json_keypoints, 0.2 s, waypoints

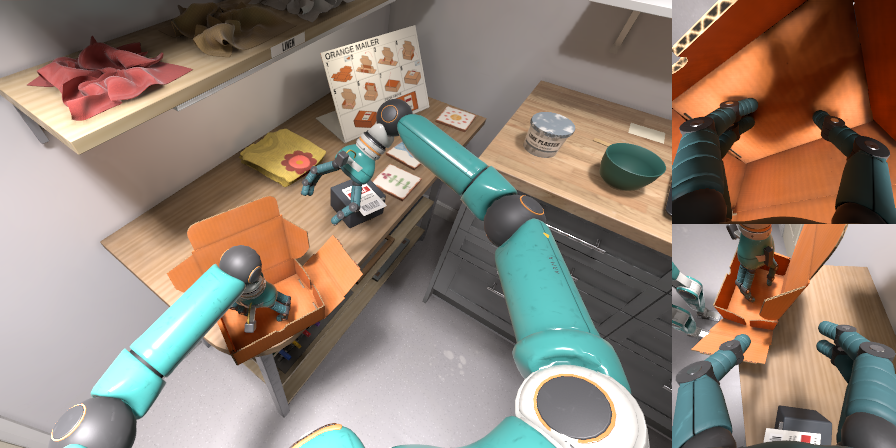R 586 -247 1012, 4 69 -72, 94 21 25, 75, tips 0 -47 146, 12 45 147, -12 45 147. L 516 -49 820, 9 -9 -99, 54 84 -2, 63, tips 0 41 145, 12 -36 146, -12 -41 147. Base. Camera 105 20 1582, 55 -35 -76, -52 -86 2
{"right": {"points": [581.9, -330.3, 1098.9, 541.5, -257.5, 1000.3, 631.2, -237.3, 1024.2], "thumb": [0.0, -46.8, 145.7], "index": [11.5, 45.5, 146.8], "middle": [-11.5, 45.2, 146.5]}, "left": {"points": [504.8, -38.3, 938.9, 538.5, -13.8, 819.0, 493.5, -83.3, 820.8], "thumb": [0.0, 41.2, 145.0], "index": [11.5, -36.1, 145.9], "middle": [-11.5, -41.4, 146.7]}, "base": [0.0, 0.0, 0.000]}

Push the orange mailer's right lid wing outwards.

{"right": {"points": [582.5, -331.3, 1097.5, 542.1, -258.4, 998.8, 632.3, -238.1, 1023.2], "thumb": [0.0, -47.3, 145.6], "index": [11.5, 45.9, 146.8], "middle": [-11.5, 45.6, 146.5]}, "left": {"points": [504.0, -36.6, 926.8, 541.0, -5.4, 807.1, 489.6, -85.9, 808.3], "thumb": [0.0, 47.9, 146.1], "index": [11.5, -48.1, 147.9], "middle": [-11.5, -42.3, 146.8]}, "base": [-0.3, 0.5, -0.001]}
